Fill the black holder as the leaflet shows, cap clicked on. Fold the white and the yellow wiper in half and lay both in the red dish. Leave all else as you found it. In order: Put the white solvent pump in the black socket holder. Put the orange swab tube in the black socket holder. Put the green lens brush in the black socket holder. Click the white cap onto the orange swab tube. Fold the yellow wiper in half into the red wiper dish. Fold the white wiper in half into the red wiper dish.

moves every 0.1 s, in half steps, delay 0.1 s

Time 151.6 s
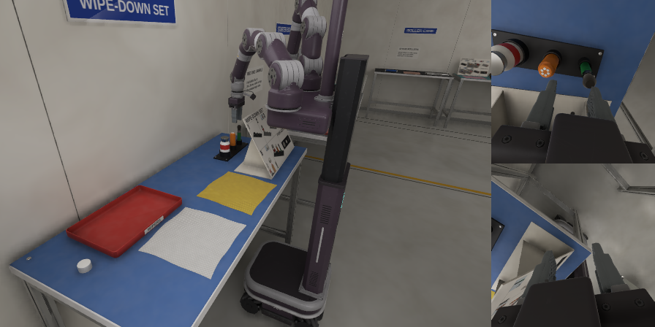C525 R562585652500600500591500542053e569467616 L489610612500600501541499591046e508504565

R507498493500508500500 L458506400
R508498494500508500500 L458508397
R510498493500508500500 L458510397
R508498491500508500500 L458508397
R508498491500510500500 L458508397499500501503
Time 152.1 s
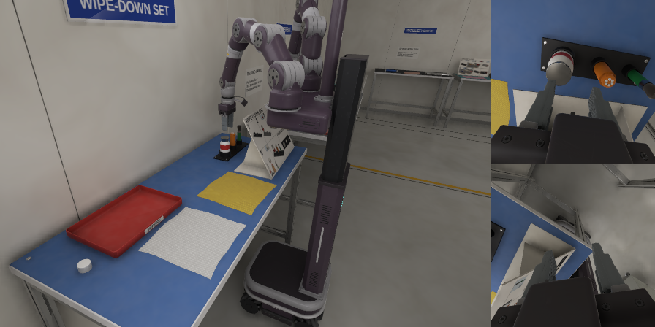C525 R564585651500600500594500535053e570467616 L478613585500600500541500591049e499496553

R510496493501510499500 L458508397
R511496491501510499500 L458508397
R508498491500508500500 L458510397
R508498491500508500500 L458512397499500501503
R508498491500510500500 L458514400
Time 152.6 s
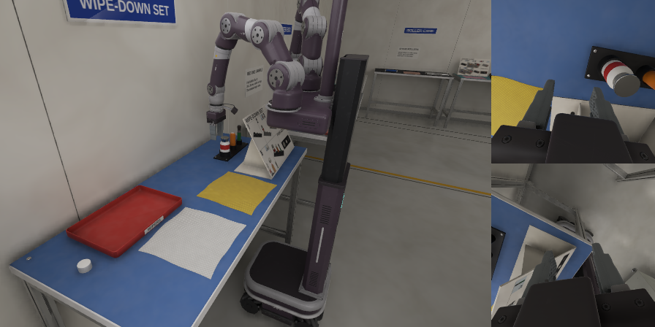C525 R567585649500600500596500527053e571466615 L468615558500600501541499591052e488493539

R508498491500508500500 L459518399
R508498491500508500500 L458520397
R507498493500508500500 L459522399
R508498494500506500500 L459524399
R508498494500506500500 L458524400497500500503
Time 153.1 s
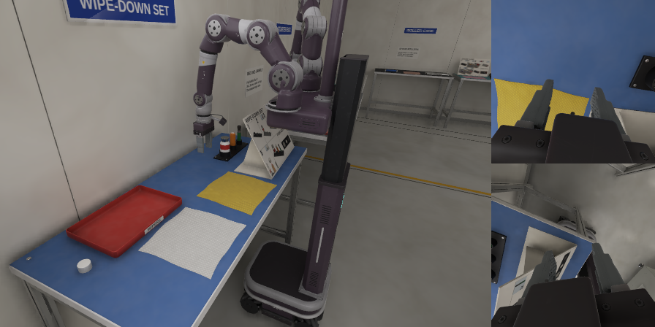C525 R569585648500600500598500519053e572466614 L457620531500600501541499591055e477496522

R507498496500506500500 L459524399
R506498494500506500500 L458522400
R506498494 L459524399
R506498497501504499500 L461524400
R506498497500504500500 L461524400
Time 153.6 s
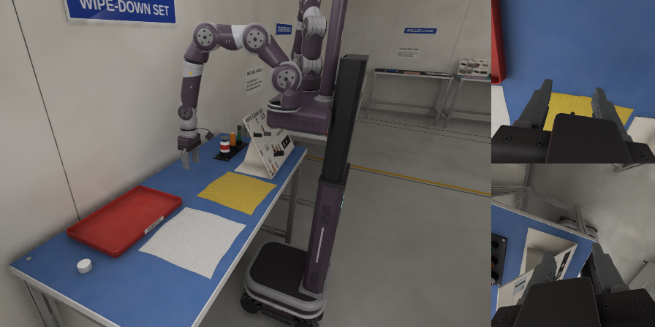C525 R570585647500600500599500514053e572466613 L446627505501600501541499591058e468503502

R504498496500504500500 L459524401497500503504
R506498497 L461524403
R504498499500502500500 L464520408
R504500499500502500500 L472516428
L481510451
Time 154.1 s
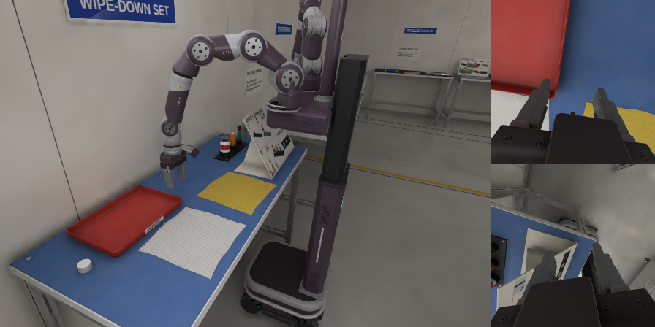C525 R571584646500600500599500511053e573466613 L436633479500600501541499591062e465513484

L491506475
hold
L501498499
hold
hold
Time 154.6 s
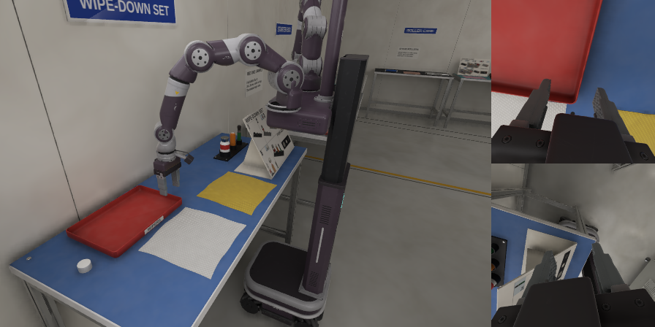C525 R571584646500600500599500510053e573466613 L433635472500600500541500591062e465516480

hold
hold
R504500501 L501498501
hold
hold
L503498500
